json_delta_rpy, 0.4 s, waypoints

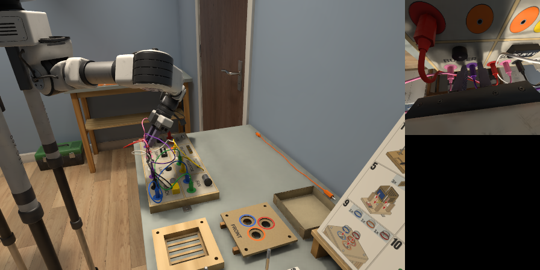R 493 45 842, -57 -16 -80, 27 -96 0, 24. Base. Camera 455 -869 1285, 25 87 -43, 96 -28 -3

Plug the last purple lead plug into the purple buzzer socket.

{"arm": {"position": {"x": 4.0, "y": 0.7, "z": 18.2}, "rotation": {"roll": 0.1, "pitch": -0.1, "yaw": 0.0}, "grip": 0.22}, "base": {"forward": 0.0, "left": 0.1, "turn_left": 0.0}}
